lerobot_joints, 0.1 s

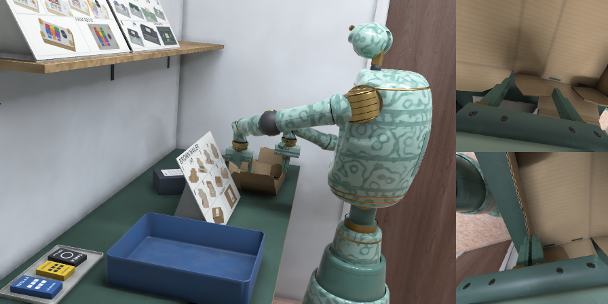R joints 21 23 -33 112 85 -142 -3, 378 -176 887, 2 1 -100, 99 15 3, 3. L joints 74 1 -95 51 103 -89 -3, 527 22 884, -1 1 -100, -99 -15 1, 85. Torso joints 407. Base. Camera -123 1699 1499, 37 -89 -27, -91 -41 8
{"right_j1.pos": 20.9, "right_j2.pos": 23.2, "right_j3.pos": -32.9, "right_j4.pos": 111.8, "right_j5.pos": 85.4, "right_j6.pos": -141.6, "right_j7.pos": -2.7, "right_grip.pos": 2, "left_j1.pos": 74.2, "left_j2.pos": 1.3, "left_j3.pos": -94.7, "left_j4.pos": 51.0, "left_j5.pos": 103.4, "left_j6.pos": -88.6, "left_j7.pos": -3.0, "left_grip.pos": 77, "t1.pos": 407.2, "forward.pos": 0.0, "left.pos": 0.0, "turn_left.pos": 0.0}

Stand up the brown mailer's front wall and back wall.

{"right_j1.pos": 20.6, "right_j2.pos": 22.8, "right_j3.pos": -32.9, "right_j4.pos": 110.6, "right_j5.pos": 84.4, "right_j6.pos": -140.6, "right_j7.pos": -4.1, "right_grip.pos": 0, "left_j1.pos": 74.2, "left_j2.pos": 1.2, "left_j3.pos": -94.7, "left_j4.pos": 50.8, "left_j5.pos": 103.2, "left_j6.pos": -88.5, "left_j7.pos": -3.1, "left_grip.pos": 77, "t1.pos": 406.7, "forward.pos": 0.0, "left.pos": 0.0, "turn_left.pos": 0.0}
